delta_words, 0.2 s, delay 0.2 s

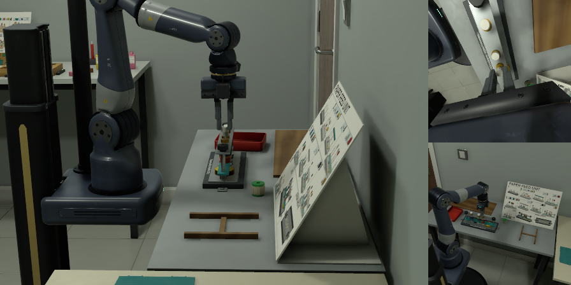R 18 437 1754, 0 100 0, 100 0 -7, 16. Base. Camera 570, -1 27 96, 100 2 0

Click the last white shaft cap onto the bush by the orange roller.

R left 1 down 3 near 3 tipaway 0 close 16 B500500500
